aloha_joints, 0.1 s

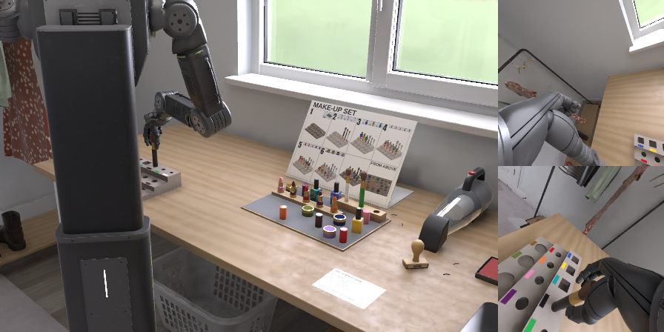R joints 9 18 -28 94 22 -56 -5, 489 -108 899, 0 0 -100, 85 53 0, 37, tips 13 14 104, 20 64 105, 5 64 105, -8 34 54, -18 33 49. L joints 131 25 -112 102 88 -69 77, 548 32 1351, 0 0 -100, -100 0 0, 81, tips 13 10 103, 18 -89 104, 3 -90 105, -11 -90 102, -24 -88 86. Torso joints 918. Base. Camera -1330 -223 1511, 92 -12 -36, -13 -99 0
[2.278, 0.439, -1.958, 1.781, 1.542, -1.198, 1.342, 1.00, 0.013, 0.010, 0.103, 0.018, -0.089, 0.104, 0.003, -0.090, 0.105, -0.011, -0.090, 0.102, -0.024, -0.088, 0.086, 0.149, 0.309, -0.494, 1.647, 0.380, -0.981, -0.084, 0.46, 0.013, 0.014, 0.104, 0.020, 0.064, 0.105, 0.005, 0.064, 0.105, -0.008, 0.034, 0.054, -0.018, 0.033, 0.049, 0.918, 0.000, 0.000, 0.000]

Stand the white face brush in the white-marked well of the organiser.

[2.279, 0.439, -1.958, 1.781, 1.542, -1.198, 1.342, 1.00, 0.013, 0.010, 0.103, 0.018, -0.089, 0.104, 0.003, -0.090, 0.105, -0.011, -0.090, 0.102, -0.024, -0.088, 0.086, 0.155, 0.324, -0.484, 1.740, 0.383, -1.069, -0.055, 0.46, 0.012, 0.015, 0.104, 0.020, 0.065, 0.106, 0.005, 0.065, 0.105, -0.008, 0.034, 0.056, -0.017, 0.033, 0.049, 0.918, 0.000, 0.000, 0.000]
